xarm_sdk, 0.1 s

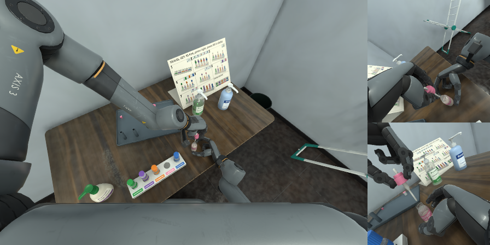R 422 -64 39, 24 88 -40, 97 -26 1, 54, tips 17 11 124, 27 82 125, 6 82 124, -13 40 66. L 423 -57 154, 0 1 -100, -50 87 1, 16, tips 16 -30 123, 25 -62 124, 6 -63 124, -14 -43 56. Base. Head 0 57. Camera 120 0 728, 54 0 -84, 0 -100 0
right.set_servo_cartesian([421.7, -63.6, 38.9, 179.0, -66.4, 76.0])
right.set_gripper_position(481)
right.move_thumb(16.8, 11.3, 123.7)
right.move_index(26.8, 82.1, 124.6)
right.move_middle(5.6, 82.1, 124.5)
right.move_ring(-13.1, 40.4, 66.3)
left.set_servo_cartesian([423.2, -57.3, 154.3, 179.5, 0.1, -150.1])
left.set_gripper_position(143)
left.move_thumb(16.4, -29.7, 123.0)
left.move_index(24.9, -62.2, 124.4)
left.move_middle(5.6, -62.5, 124.1)
left.move_ring(-13.6, -42.9, 56.3)
base.move(0.0, 0.0, 0.0)
head.move(-0.1, 57.0)

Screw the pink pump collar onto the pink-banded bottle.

right.set_servo_cartesian([421.6, -63.7, 39.0, 178.9, -66.4, 76.2])
right.set_gripper_position(482)
right.move_thumb(17.0, 11.4, 123.8)
right.move_index(26.7, 82.8, 124.8)
right.move_middle(5.6, 82.5, 124.3)
right.move_ring(-13.5, 40.4, 66.5)
left.set_servo_cartesian([423.4, -57.3, 154.1, 179.6, 0.2, -150.2])
left.set_gripper_position(7)
left.move_thumb(18.5, -51.3, 115.8)
left.move_index(23.9, -51.2, 121.0)
left.move_middle(5.6, -50.5, 119.0)
left.move_ring(-13.5, -42.9, 56.2)
base.move(0.0, 0.1, 0.0)
